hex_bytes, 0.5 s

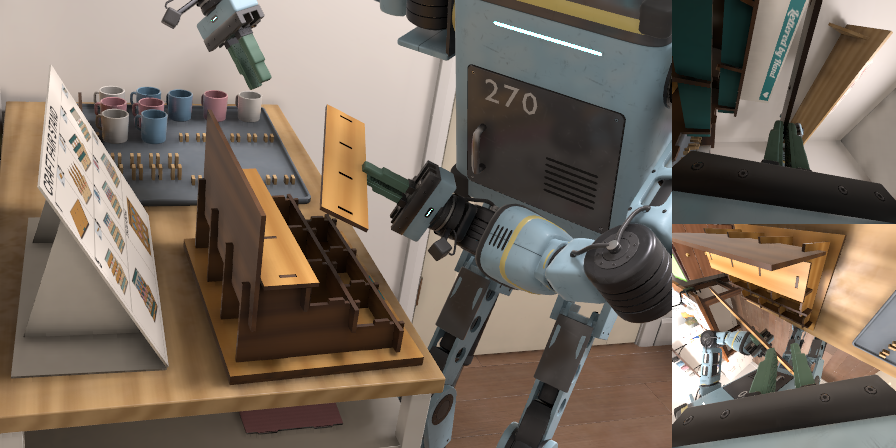R -68 449 1327, 54 76 -36, -48 63 61, 20. L 112 540 1212, -92 -39 -2, 39 -92 -5, 5. Base. Camera 724, 5 46 89, 99 -12 0

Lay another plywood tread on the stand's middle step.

8FCB347027639AAC2CD14A515E9827B5FAB4910FFC800800800
